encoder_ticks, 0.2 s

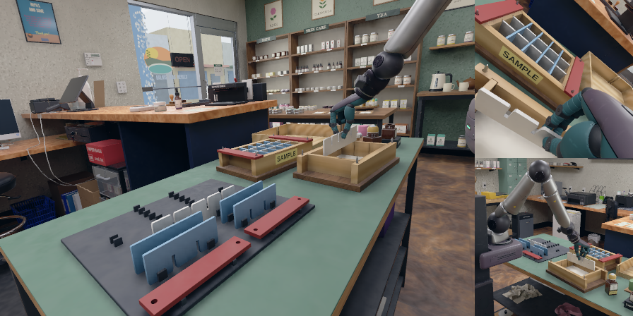R joints 70 41 35 118 -13 -6 -28, 454 -242 120, 3 -3 -100, 99 -14 4, 0, tips 15 40 125, 24 55 126, 7 55 125, -10 40 58, -20 38 56. Torso joints 757. Base. Camera 178 621 291, 62 -74 -26, -78 -63 -8
2849,2520,2446,3392,1903,1977,1727,0,15,40,125,24,55,126,7,55,125,-10,40,58,-20,38,56,757,0,0,2048

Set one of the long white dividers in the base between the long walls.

2849,2529,2447,3390,1901,1972,1727,0,16,54,120,23,48,124,6,49,122,-10,40,58,-20,38,56,757,0,0,2048
